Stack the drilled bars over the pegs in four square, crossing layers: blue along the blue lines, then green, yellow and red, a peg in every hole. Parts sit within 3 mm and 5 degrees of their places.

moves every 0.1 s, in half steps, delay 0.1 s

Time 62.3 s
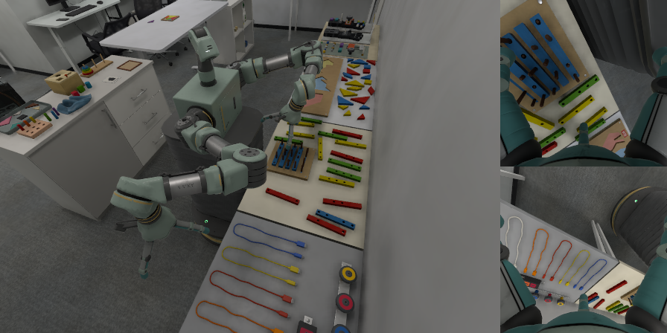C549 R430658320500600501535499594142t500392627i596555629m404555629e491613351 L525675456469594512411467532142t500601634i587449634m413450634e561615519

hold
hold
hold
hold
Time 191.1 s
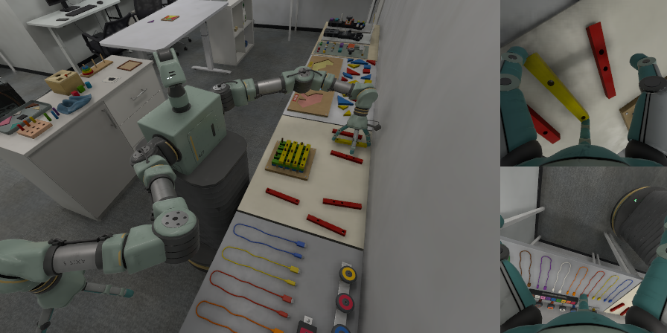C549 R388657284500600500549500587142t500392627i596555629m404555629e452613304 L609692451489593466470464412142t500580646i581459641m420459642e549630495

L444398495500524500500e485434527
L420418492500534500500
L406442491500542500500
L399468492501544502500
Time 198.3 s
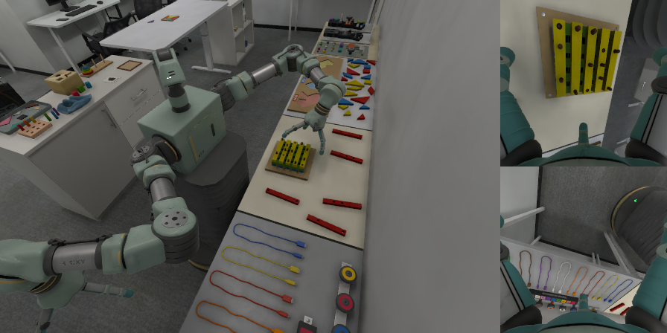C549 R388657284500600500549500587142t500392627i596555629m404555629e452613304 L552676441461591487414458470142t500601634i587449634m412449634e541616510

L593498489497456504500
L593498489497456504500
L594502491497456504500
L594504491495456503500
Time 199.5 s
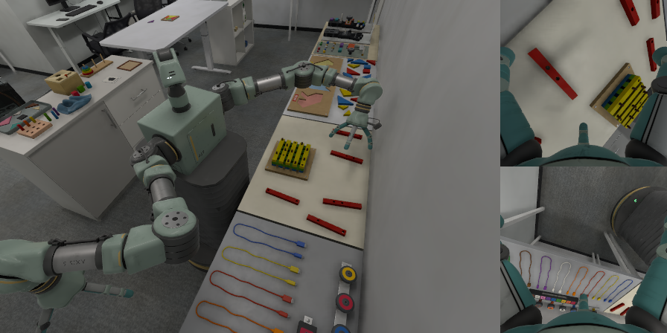C549 R388657284500600500549500587142t500392627i596555629m404555629e452613304 L599681435475587456458450424142t500601634i587449634m412449634e549626491

L498498501
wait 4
L496496500
hold
hold
hold
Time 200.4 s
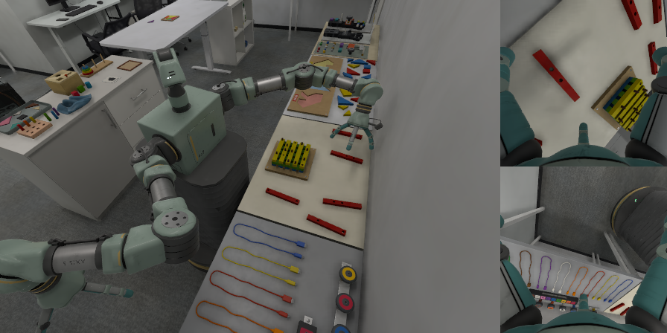C549 R388657284500600500550500587142t500392627i596555629m404555629e452613304 L599681435476587456458450424142t500601634i587449634m412449634e549626491

L493506492
L490520483
L485542474
L487560473e505528484
L489566481
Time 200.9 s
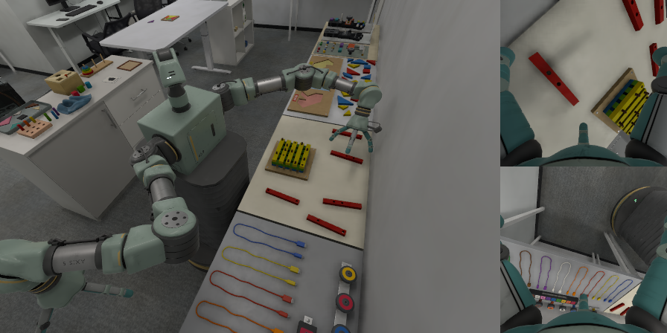C549 R388657284500600500550500587142t500392627i596555629m404555629e452613304 L598687432476587456458450424142t500601634i587449634m412449634e550629490

L492560491
L495544498
L497528502
L498512501
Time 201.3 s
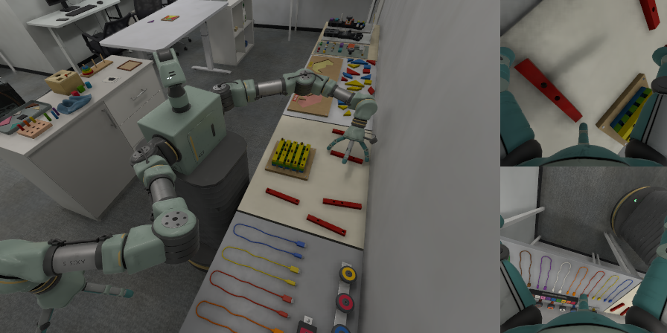C549 R388657284500600500549500587142t500392627i596555629m404555629e452613304 L597697430476587456458450424142t500601634i587449634m412449634e550634490

hold
L498498501
hold
hold
Lt500492507i492504507m506504505
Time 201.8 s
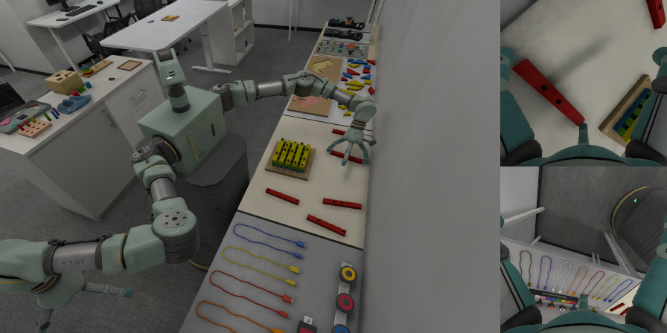C549 R388657284500600500549500587142t500392627i596555629m404555629e452613304 L597699430476587456458450424142t500601634i587449634m412449634e550634489

L497496504t500488509i489506509m509506507
Lt500487508i490506508
L500496504t500487507i491505506m508505506
Lt500491505i499500500m501499500
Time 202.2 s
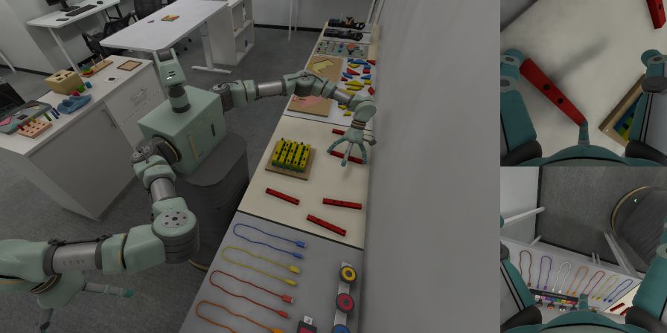C549 R388657284500600500550500587142t500392627i596555629m404555629e452613304 L597698430476587456458450424142t500587644i581455641m417454639e550634490

L499498503t500493503m501499500
Lt500499500i496501502m505501502
L497498502t500505497i491504505m509504505
Lt500502499i486507507m514507507
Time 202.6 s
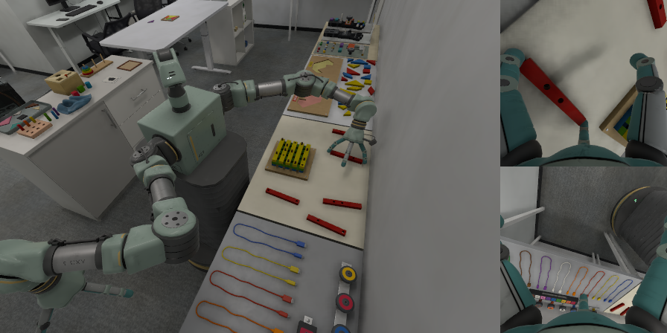C549 R388657284500600500550500587142t500392627i596555629m404555629e452613304 L597698430476587456458450424142t500581646i581454640m417454639e550634489

Lt500498501i484507508m516508508
Lt500496501
Li485505506
Lt500499500
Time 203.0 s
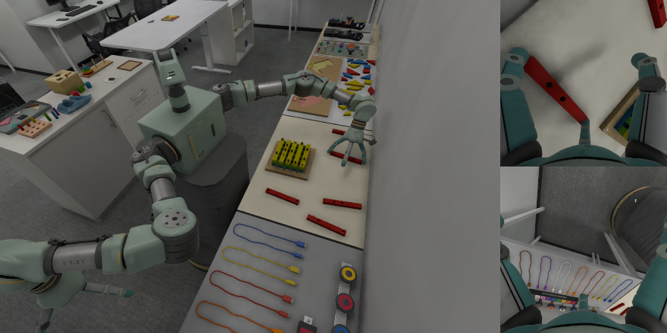C549 R388657284500600500550500587142t500392627i596555629m404555629e452613304 L597698430476587456458450424142t500580646i580459642m419459641e550634490

L497488502
L497472502
L494444501
L488414500
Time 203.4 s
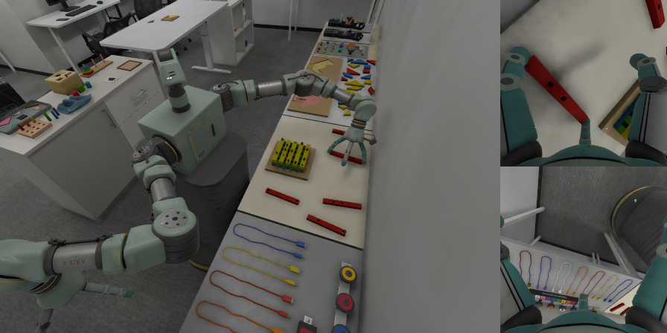C549 R388657284500600500549500587142t500392627i596555629m404555629e452613304 L597696430476587456458450424142t500580646i580460642m419459641e550632490

L468398495500498500500
L439398489500496500500
L411418484500494500500
L390444479500494500500
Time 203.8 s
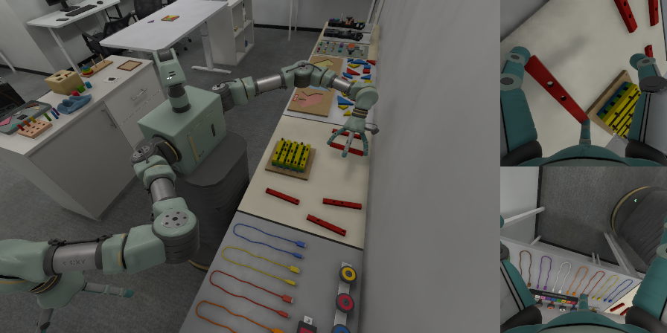C549 R388657284500600500549500587142t500392627i596555629m404555629e452613304 L590679429477587456460450423142t500580646i580460642m419459641e546622499

L379468476500494500500
L372486473500494500500e477484552
L371494474501492502500e481490540
L369498475501492502500e484492532
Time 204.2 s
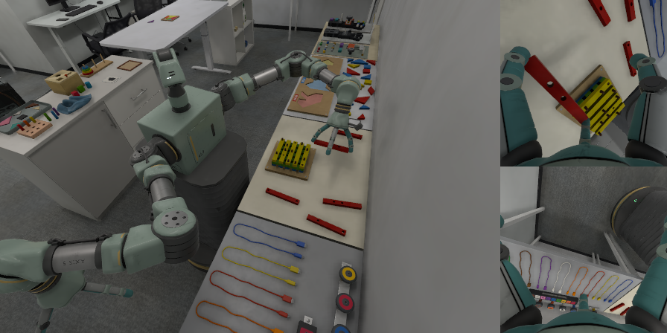C549 R388657284500600500550500587142t500392627i596555629m404555629e452613304 L569673424480587455463451421142t500580646i580460642m419459641e542619511

L369500475501492502500
L371502474500494500500
L376504476501494502500
L384508478501494502500
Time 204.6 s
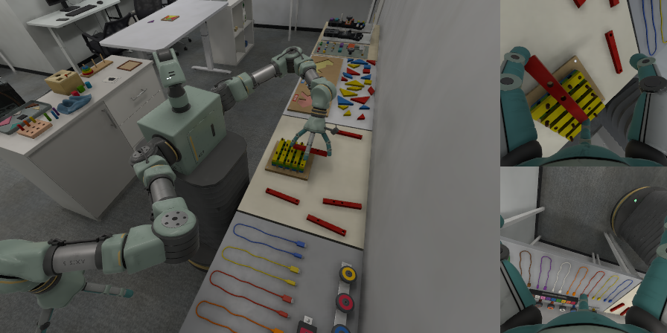C549 R387657284500600500550500587142t500392627i596555629m404555629e452613304 L545674419482587455466452419142t500580646i580460642m419459641e540618514

L405510482501494502500
L431510488
L458506494
L480502497
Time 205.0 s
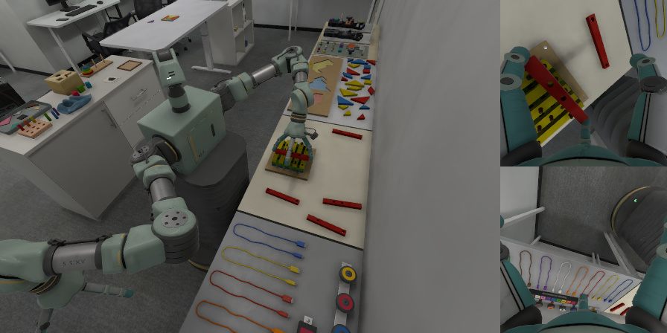C549 R387657284500600500550500587142t500392627i596555629m404555629e452613304 L529676416483588455469452418142t500580646i580460642m419459641e540618513

hold
hold
hold
hold
hold
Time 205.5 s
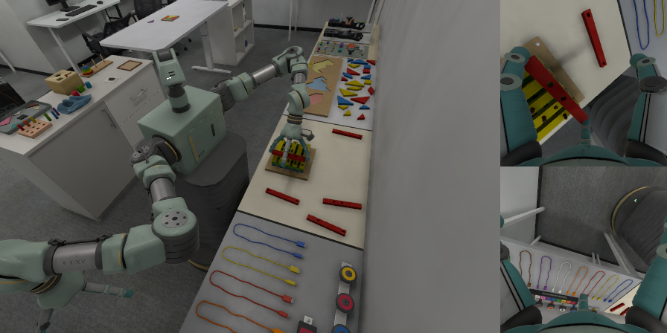C549 R388657284500600500549500587142t500392627i596555629m404555629e452613304 L528676416482588455469452418142t500580646i580460642m419459641e541618512

L499498503
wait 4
L500510500502498499500
L502522499503496498500
L500528500
L500524500502498499500
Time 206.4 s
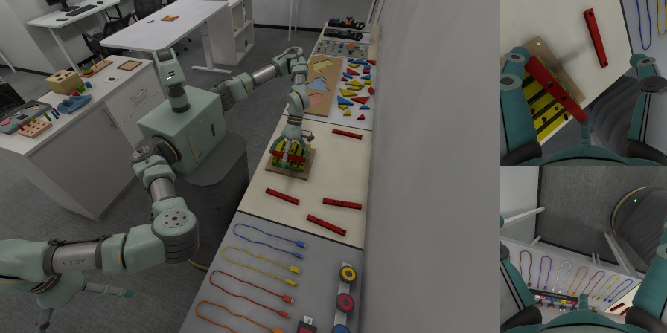C549 R387657284500600500550500587142t500392627i596555629m404555629e452613304 L528679415484588456470453417142t500580646i580460642m419459641e541619511

L498522501
L498522501
L499516503
L499506503
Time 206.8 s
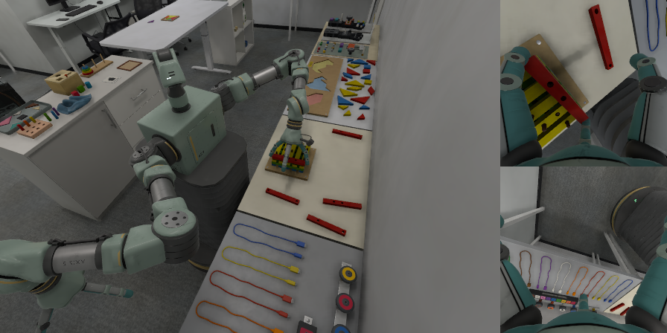C549 R387657284500600500549500587142t500392627i596555629m404555629e452613304 L528684415484589456471454416142t500580646i580460642m418459641e542621511

hold
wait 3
L498498501t500501500i488504505m513504506
L497498499t500508496i495499501m506500502e501492490
Lt500516491i503491495m497495496
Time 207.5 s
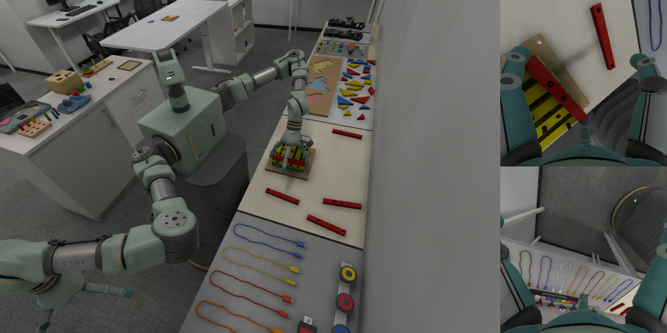C549 R388657284500600500550500587142t500392627i596555629m404555629e452613304 L528684415484589456471454416142t500582645i580461642m418459641e542620510

L498498497t500518489i507489492m493492493
Li508491492m493492493
L497496499i506494494m496493495
L498484501i502498498m499497498
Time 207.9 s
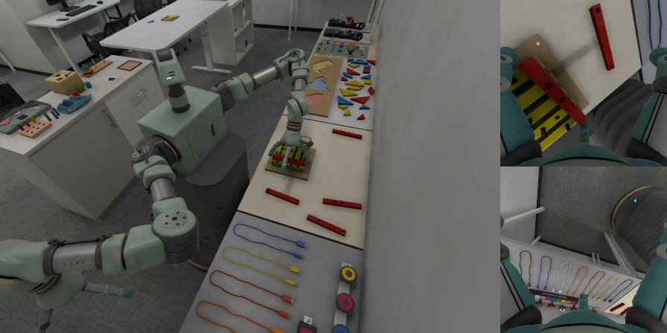C549 R388657284500600500549500587142t500392627i596555629m404555629e452613304 L528684415484589456471454416142t500600634i587450634m413450634e542620510

L497468499m500499500
L495456487500502500500
L489452467500504500500
L481460437497508499500
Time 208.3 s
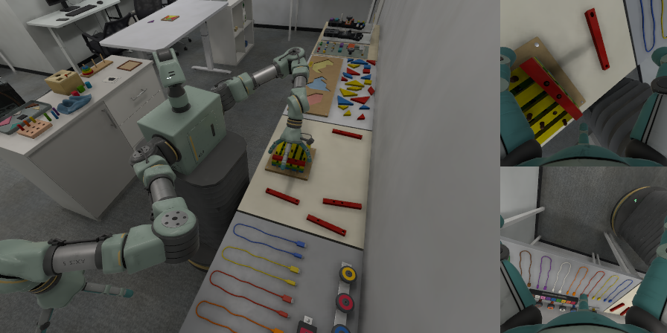C549 R387657284500600500550500587142t500392627i596555629m404555629e452613304 L528678412484589457470454417142t500600634i587450634m412449634e542616507

L474474414497510499500
L470492398496512500500
L469506396497512502500
L470518407497512502500e518506393
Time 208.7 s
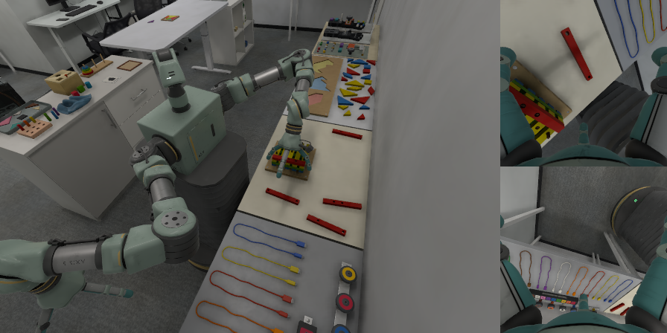C549 R388657284500600500550500587142t500392627i596555629m404555629e452613304 L523676395480588456464452420142t500600634i587450634m412449634e547614489

L475526422497510502500e512514408
L483528445496508500500e509516438
L489524467
L495514487
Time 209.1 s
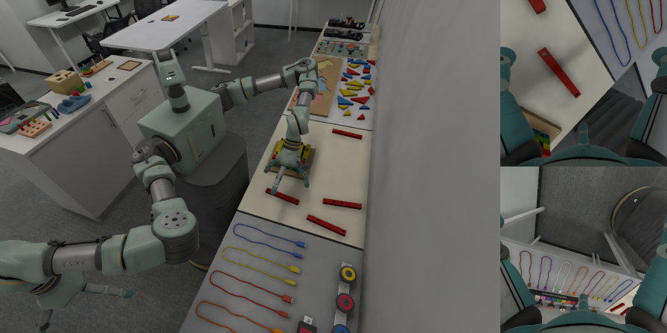C549 R387657284500600500549500587142t500392627i596555629m404555629e452613304 L519681383477587456460451423142t500600634i587450634m412449634e549616476

hold
hold
hold
L494506494
L489518485
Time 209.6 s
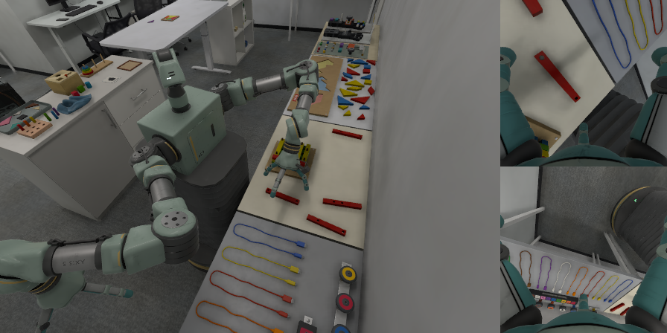C549 R387657284500600500549500587142t500392627i596555629m404555629e452613304 L519682382477587456460450423142t500600634i587450634m412449634e549616475

L487542477
L486560476
L488566484498500501500
L493560492
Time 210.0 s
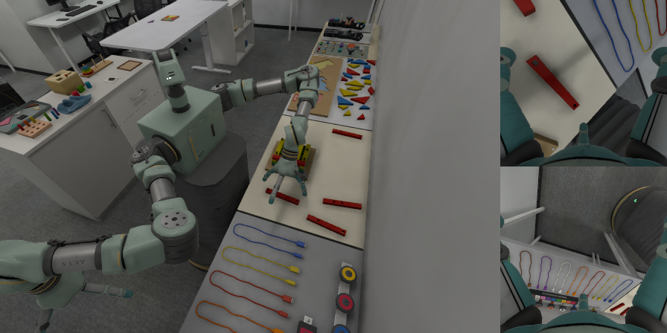C549 R387657284500600500550500587142t500392627i596555629m404555629e452613304 L517690377477587456460451423142t500600634i587450634m412449634e550622468

L498544501
L499528503
L499512503
hold
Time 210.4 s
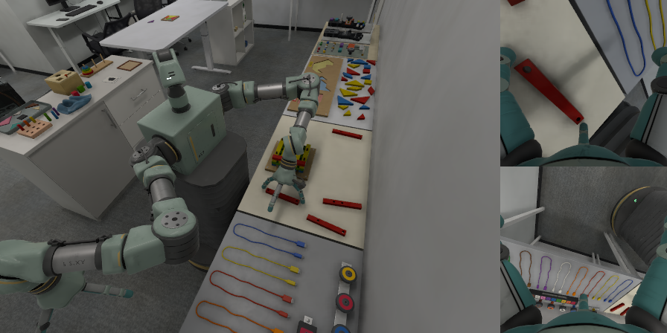C549 R387657284500600500549500587142t500392627i596555629m404555629e452613304 L517698377477586455460450423142t500600634i587450634m412449634e551627467

hold
hold
Lt500492506i493504506m507504506
L500498504t500488509i490506509m510506509
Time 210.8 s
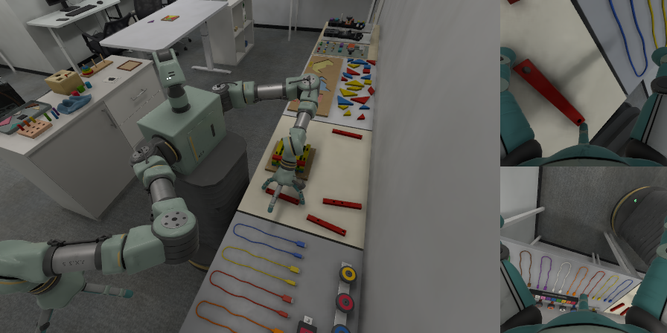C549 R387657284500600500549500587142t500392627i596555629m404555629e452613304 L516698377477587455460450423142t500599635i586450635m413450635e551627467

Lt500489508i490506508m509505507
L501498506t500489507i492504506m509505507
Lt500490505i500499499m502500500
L499498507t500491503
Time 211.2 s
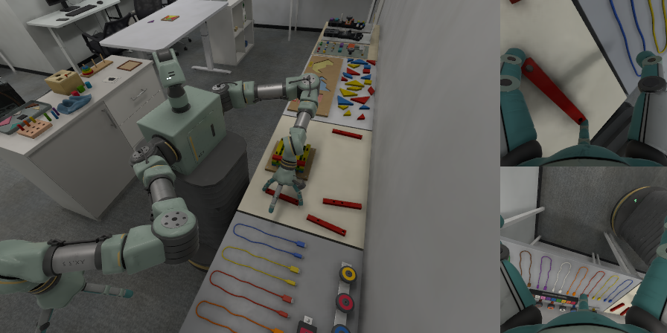C549 R387657284500600500550500587142t500392627i596555629m404555629e452613304 L517698377477587456460450423142t500584646i582455641m418455640e551627468

Lt500504497i492502503m509503504
Lt500503498i487506507m514506507
Lt500499500i483509509m517509509
L498498501m517507508
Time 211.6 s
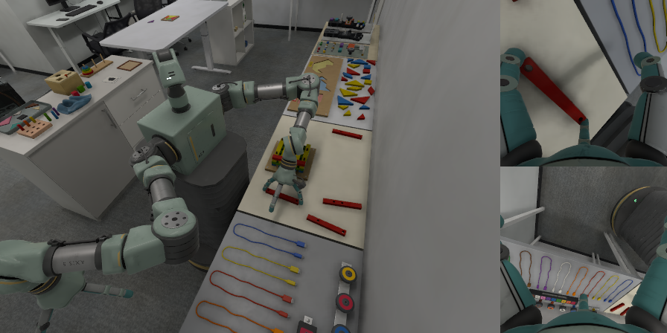C549 R387657284500600500549500587142t500392627i596555629m404555629e452613304 L517698378477587455460450423142t500584645i581457641m420458642e551627468

Li483506507
Lm517504506
hold
L499488503
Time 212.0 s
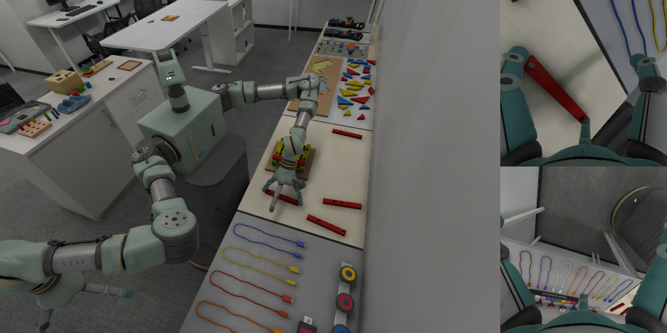C549 R387657284500600500549500587142t500392627i596555629m404555629e452613304 L517698378477587456460450423142t500580646i581460642m420460642e551627468

L499470503
L501440506
L501410511
L507396533500498500500e489436541
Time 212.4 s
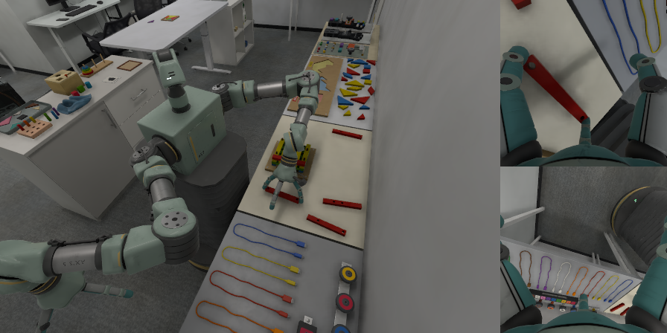C549 R387657284500600500549500587142t500392627i596555629m404555629e452613304 L517690378477587455460450423142t500580646i581460642m420460642e550622470

L515396558500496500500
L525420589502494499500
L532450610502494499500
L535476623502492499500
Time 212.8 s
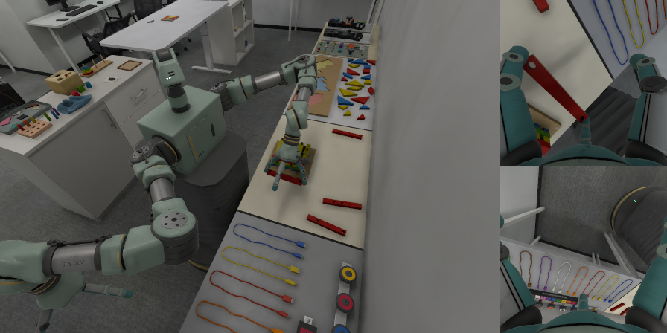C549 R387657284500600500550500587142t500392627i596555629m404555629e452613304 L521674392479587455462451422142t500580646i581460642m420460642e547613487

L537494626502492499500
L534504621502492499500
L532510610502492499500
L525512589
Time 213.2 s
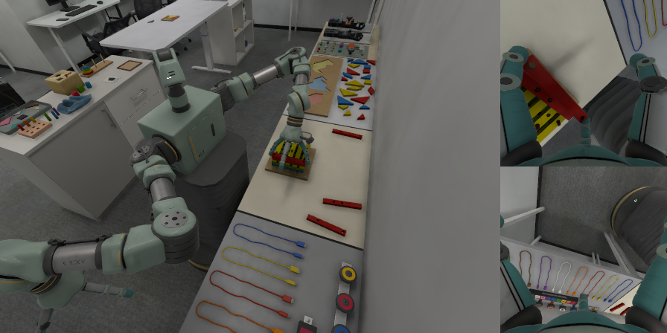C549 R388657284500600500550500587142t500392627i596555629m404555629e452613304 L528675414482587454467451420142t500580646i581460642m420460642e541617511

L518512565502496499500e473516559
L510508538
hold
hold
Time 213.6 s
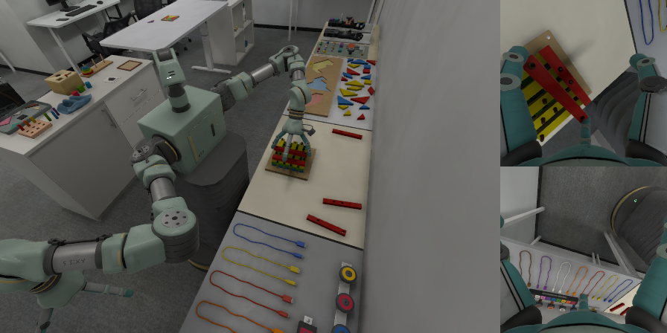C549 R388657284500600500550500587142t500392627i596555629m404555629e452613304 L530676423483587454468451419142t500580646i581460642m420460642e537620520

L498498501
hold
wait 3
L499510503503498501500
L499520503505496502500
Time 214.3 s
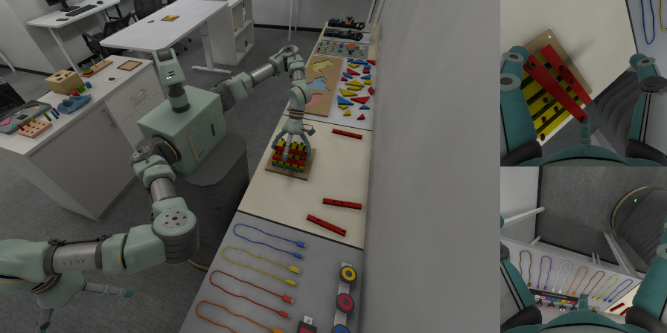C549 R388657284500600500549500587142t500392627i596555629m404555629e452613304 L530677423483588455468452418142t500580646i581460642m420460642e537620520

L499526503
L501522502
L499522503
L499522503
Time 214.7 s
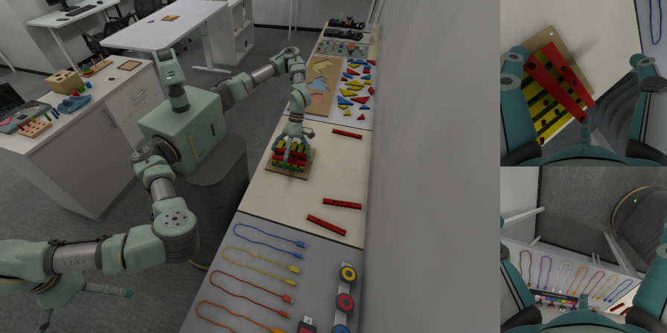C549 R388657284500600500549500587142t500392627i596555629m404555629e452613304 L531681423483589457470453417142t500580646i581460642m420460642e538621519

L497514502
L498506501
hold
hold
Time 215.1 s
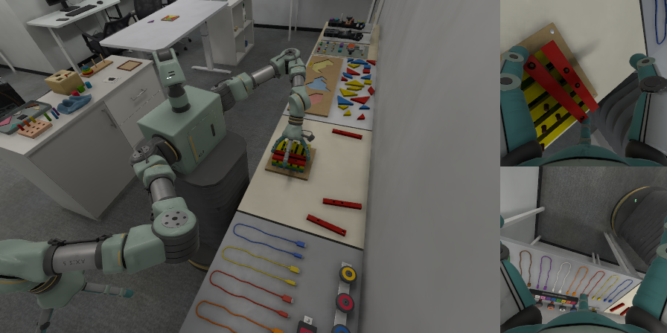C549 R387657284500600500550500587142t500392627i596555629m404555629e452613304 L531684423483589457470453417142t500580646i581460642m420460642e538622519

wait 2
L498498501i486505506m515505506
L497498499t500506497i492501503m508501503
Lt500515492i502495497m498495497
L496498497t500519489i507491493m492491493
Lt500515491i508491493m492491492
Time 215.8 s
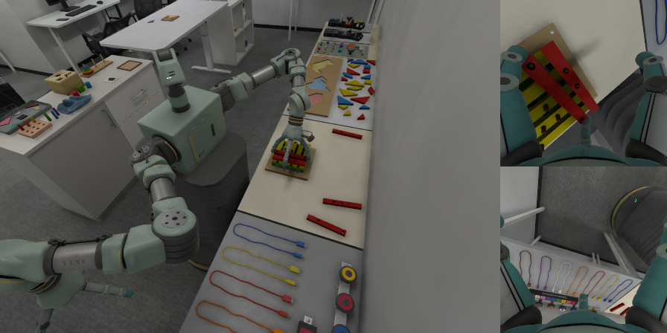C549 R388657284500600500550500587142t500392627i596555629m404555629e452613304 L531684423483589457470453417142t500593639i583457639m417456639e539622518

L497496499i505491494m494492494
L498484501i501496497m498496497
L501470497i499498499
L511458487
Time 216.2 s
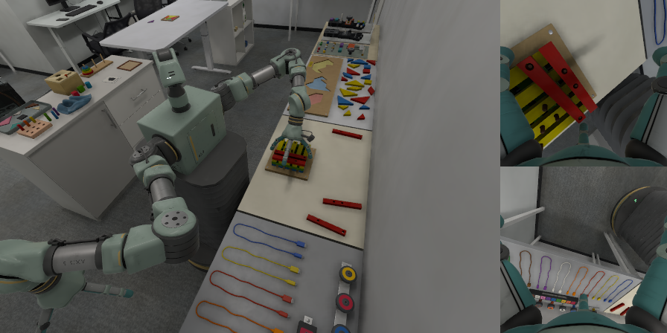C549 R388657284500600500549500587142t500392627i596555629m404555629e452613304 L531682422483589457470453417142t500601634i587450634m412449634e539621518

L525456470498498501500
L547464448498496501500i501500500e520472445
L564474430498494501500e528478427
L575484417497494499500e532484413
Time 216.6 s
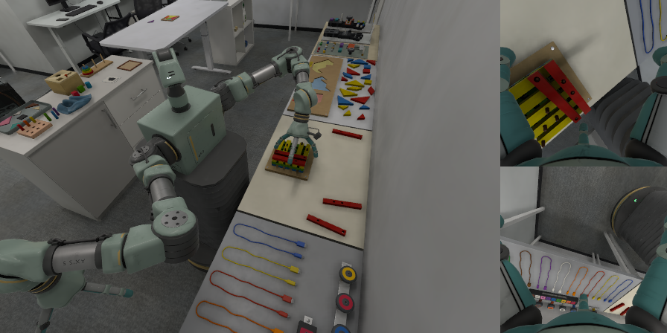C549 R387657284500600500550500587142t500392627i596555629m404555629e452613304 L538675414484588456472453417142t500601634i588449634m412449634e541617510

L579492412497494499500
L579496412497494499500
L580498414497492499500
L581500415497492499500
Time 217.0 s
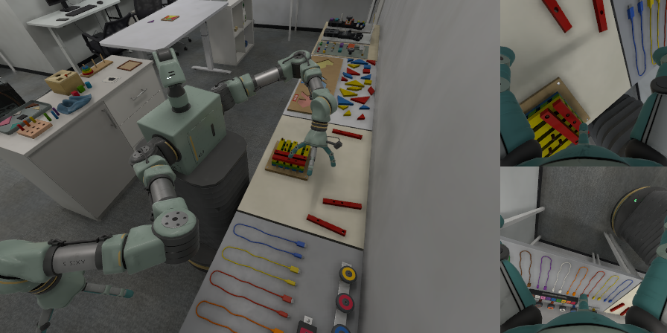C549 R388657284500600500549500587142t500392627i596555629m404555629e452613304 L553675397485588454475452416142t500601634i588449634m412449634e547616493

L581502415497492499500
L580506414497492499500
L577512417497492499500
L571520426
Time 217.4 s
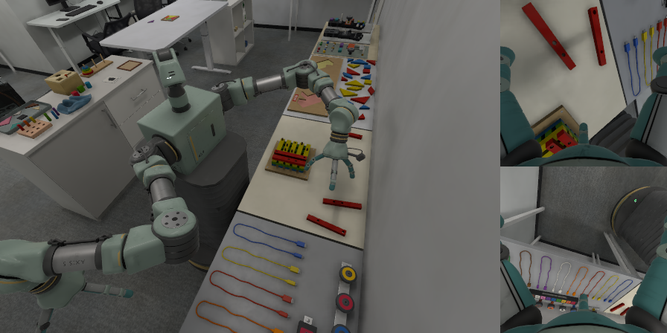C549 R387657284500600500549500587142t500392627i596555629m404555629e452613304 L568676381487587453479451416142t500601634i588449634m412449634e550619475

L560524436496494497500
L545522454
L530520472499496498500
L515510489
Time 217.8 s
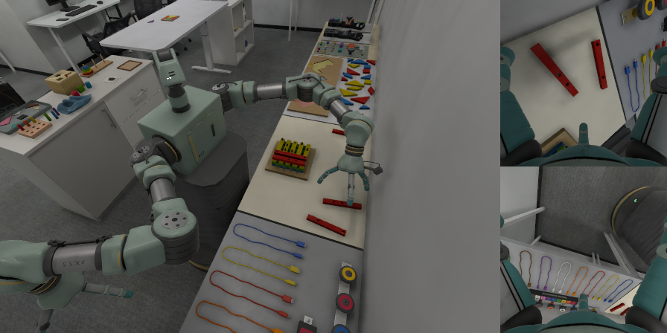C549 R387657284500600500549500587142t500392627i596555629m404555629e452613304 L578681371488587451481450415142t500601634i588449634m412449634e550624462

hold
hold
hold
hold
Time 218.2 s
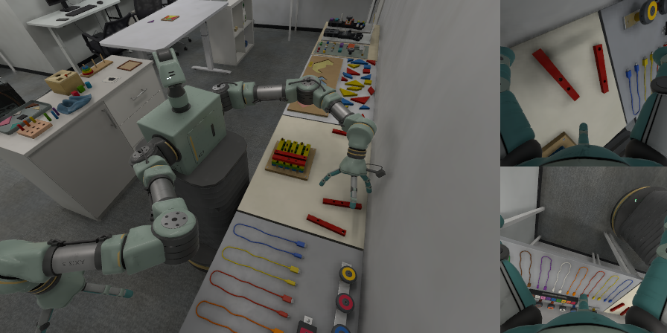C549 R387657284500600500550500587142t500392627i596555629m404555629e452613304 L578681371489587452481450415142t500601634i588449634m412449634e550625461

L496508493
L495520482499500498500
L492542474
L493558472
L495566480
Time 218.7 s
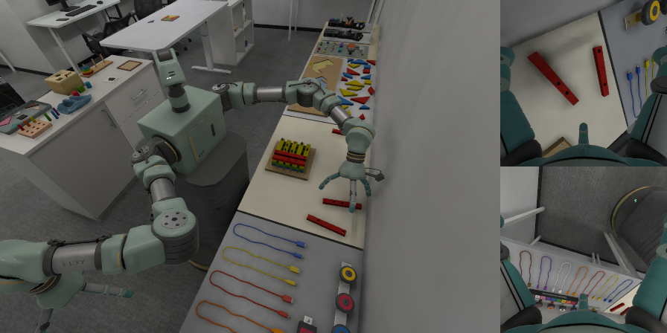C549 R387657284500600500550500587142t500392627i596555629m404555629e452613304 L578688366489587451481450415142t500601634i588449634m412449634e549629456

L495560491
L498544501
L497528504
hold
